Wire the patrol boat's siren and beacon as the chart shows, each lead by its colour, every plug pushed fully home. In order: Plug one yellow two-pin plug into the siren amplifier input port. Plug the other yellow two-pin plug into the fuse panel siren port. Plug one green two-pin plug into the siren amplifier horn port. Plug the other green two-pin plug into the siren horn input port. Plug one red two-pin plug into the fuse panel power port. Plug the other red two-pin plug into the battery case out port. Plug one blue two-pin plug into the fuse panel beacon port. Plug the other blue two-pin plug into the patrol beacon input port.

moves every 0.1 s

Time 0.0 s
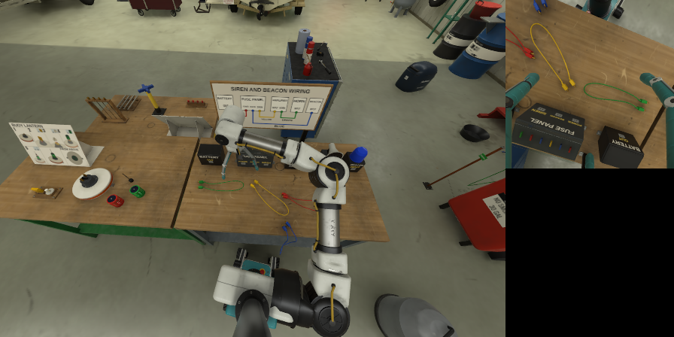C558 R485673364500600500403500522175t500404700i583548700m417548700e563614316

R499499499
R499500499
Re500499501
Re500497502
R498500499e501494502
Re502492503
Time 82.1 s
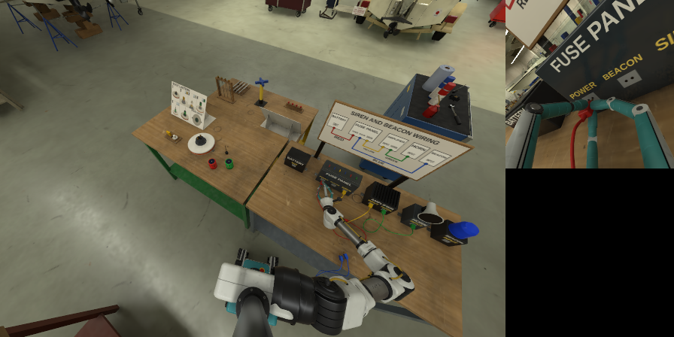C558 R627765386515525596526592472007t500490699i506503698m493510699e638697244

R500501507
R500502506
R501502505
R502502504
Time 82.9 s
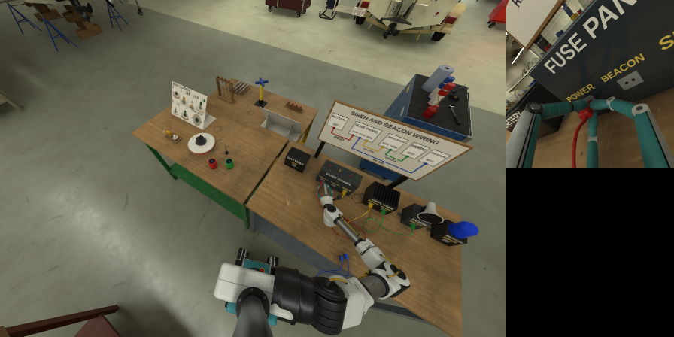C557 R629767390515524596526593472006t500491699i506503698m493510699e637699247

hold
hold
R500500505500506500500t500524490i475486487m527478485
R499500506499511500500t500528488i469483483m532475481
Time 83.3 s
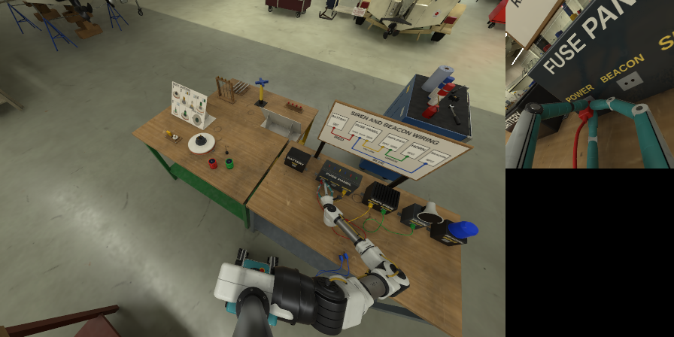C557 R629767390515524596526593472006t500491698i506503697m493511699e637699247

R498500507499513500500t500529487i469482482m533474480
R498500509499512499500
R500500510i469482482
R501500511
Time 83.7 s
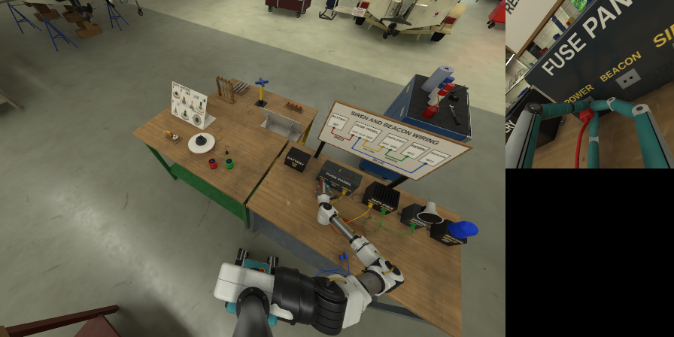C557 R629767391527525593522592469005t500493697i505504697m494512699e635702251

R503499512
R503499513
R501499511
hold
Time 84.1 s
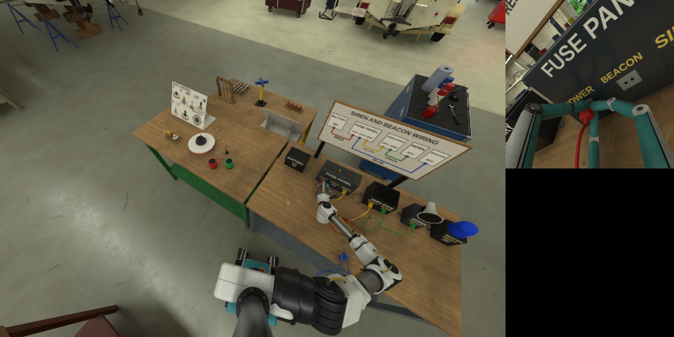C557 R630767393529525593522592468005t500493697i505504697m494512699e635702252

hold
R501499507t500526489i470481483m533475480
R500499504t500517493i479487490m524480487
R499499501t500500499i498497498m505491496
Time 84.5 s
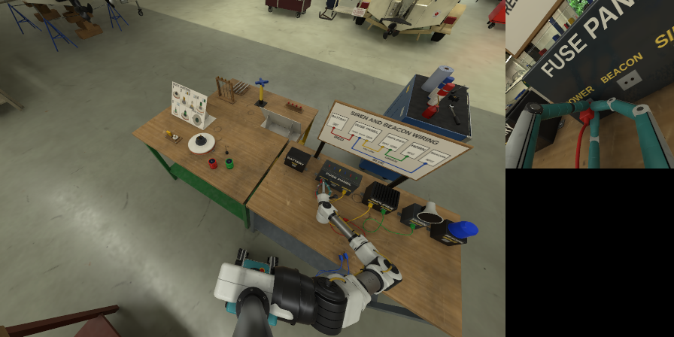C557 R629767392529525592522592468006t500492697i505504697m494513699e635702252

R498498497t500488502i511505502m491499500e503496497
R495497489t500487503i513507503m489500501e505494493
R493494479t500488503i513507503m488500501
R495488464t500496501i504503501m490497501
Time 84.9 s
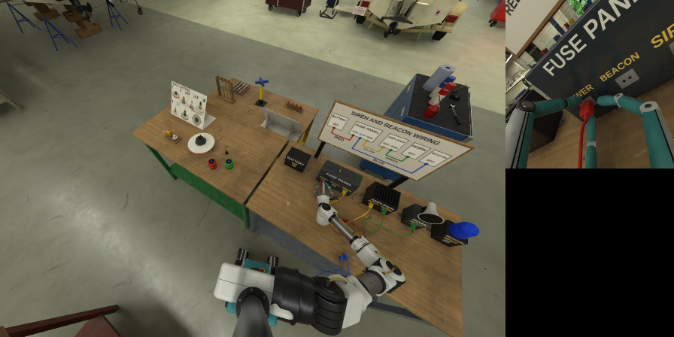C558 R628766387529525592522592468031t500478700i519511700m482512700e635700248

R499480455t500501500m493497500
R503468458i499499500m496498500
R504459466i499499500m499499500
R503457480m501500500
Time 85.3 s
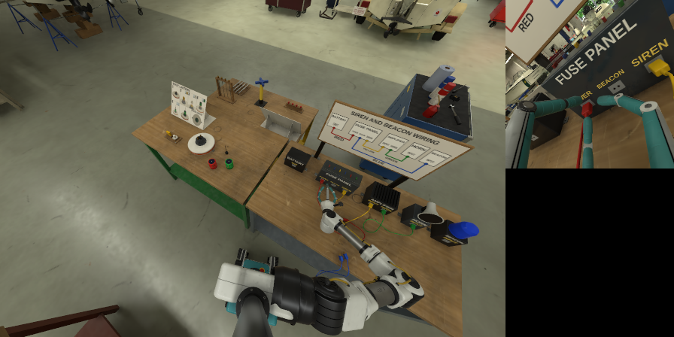C558 R629757375529525592522592468031t500480700i518510699m478509700e641692239

R501463490m502500500
R499475497m502500500
R499487499m503501500
hold
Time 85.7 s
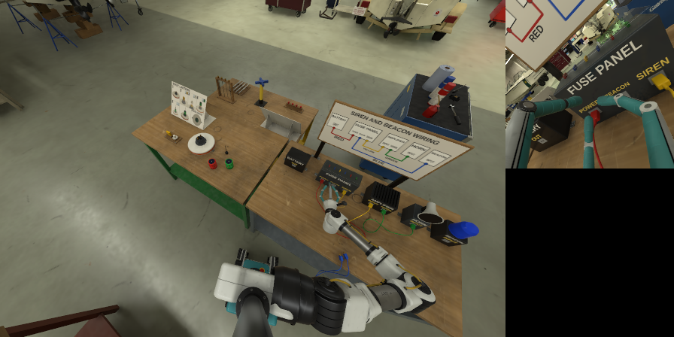C558 R629749374529525592522592468029t500480700i518510699m481510700e643686236

hold
Rm501500500
hold
B499496500
B494485500
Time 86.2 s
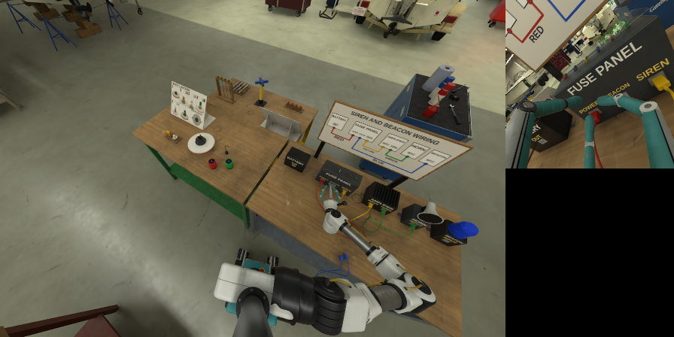C558 R630749373529525592522592468028t500480700i518510699m482510700e644686235

B489470501
B484458501
B483454501
B484457501
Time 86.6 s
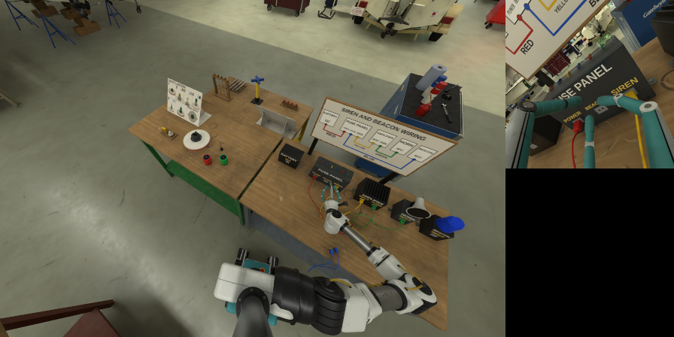C558 R632749373529525592522592468028t500480700i518510699m482510700e644686236

B488468501
B493485500
hold
R486494503500500499500
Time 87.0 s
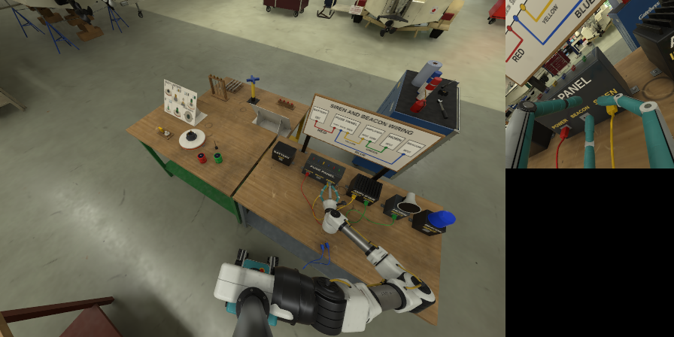C557 R625750375528525593522592468028t500480700i518510699m482510700e638686237

hold
hold
hold
hold
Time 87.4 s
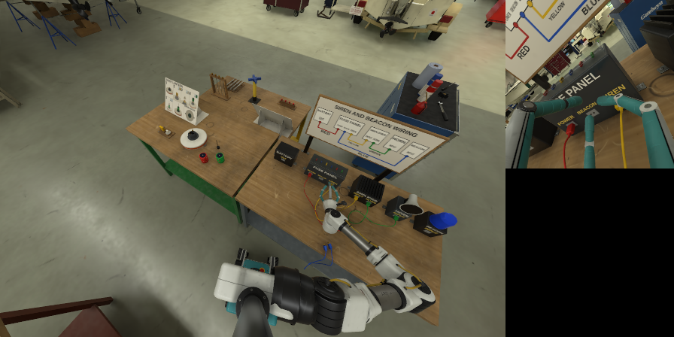C558 R630749374529525593522592468028t500480700i518510699m482510700e644686236

hold
hold
R499498499
hold
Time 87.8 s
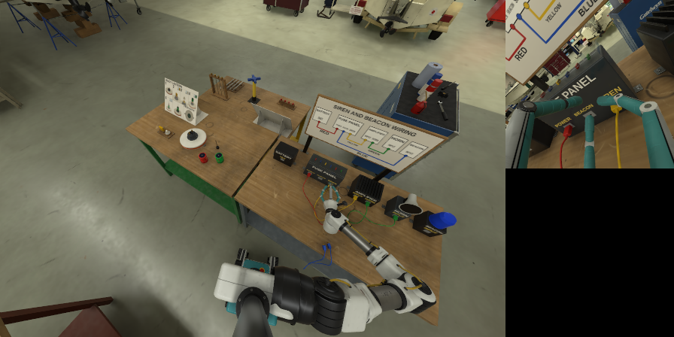C558 R629749374529525593522592468028t500480700i518510699m482510700e643686236

hold
hold
hold
R501499493501498496500
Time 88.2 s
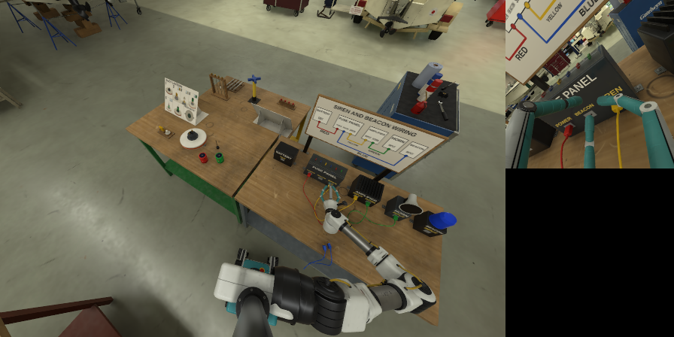C558 R629749374529525593522592468028t500480700i518510699m482510700e643686236

R504500487502495492500
R508501482504491486500
R509502480506487481500
R510502479507483476500
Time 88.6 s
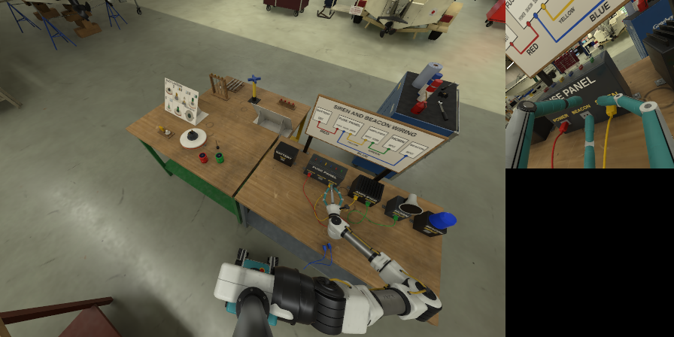C558 R632749369522517596539589475028t500480700i518510699m482510700e644684231

R510503478507481473500
R511502477507480471500
R510502478507479470500
R511502478507478469500
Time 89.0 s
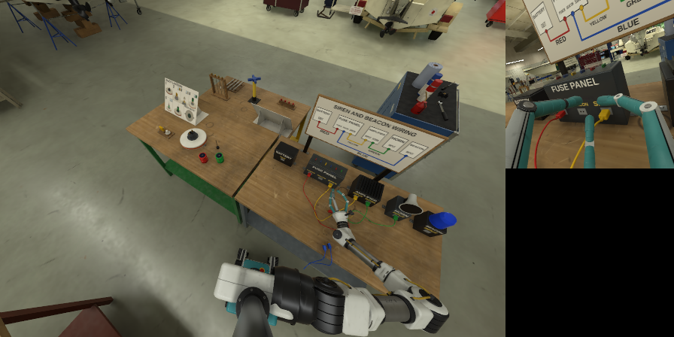C558 R635750363504505600568573493028t500480700i518510699m482510700e645682225

R510502479507478469500
R510502479506478470500
R509502479506477470500
R510501480506477471500
